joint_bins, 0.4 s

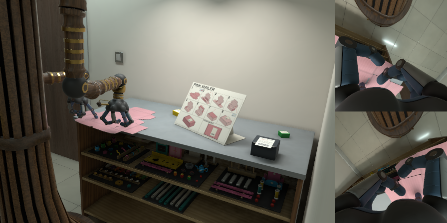R joints 7 -7 -18 96 -3 -102 -2, 410 -164 848, -21 -6 -98, 95 22 -22, 88, tips 0 35 122, 34 0 132, -1 142 159, -34 0 132. L joints 6 -6 -18 95 -4 -103 -7, 413 165 848, -22 7 -97, -93 30 24, 94, tips 0 -34 122, 34 0 132, 3 -148 155, -34 0 132. Torso joints 642. Base. Camera -819 -1173 1447, 84 46 -29, 49 -87 4

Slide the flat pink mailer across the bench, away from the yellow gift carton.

128 128 128 128 128 128 129 95 128 128 128 128 128 128 129 128 128 128 128 128 128 127 128 129 128 129 127 104 128 128 128 128 128 128 122 128 128 128 128 128 128 128 128 128
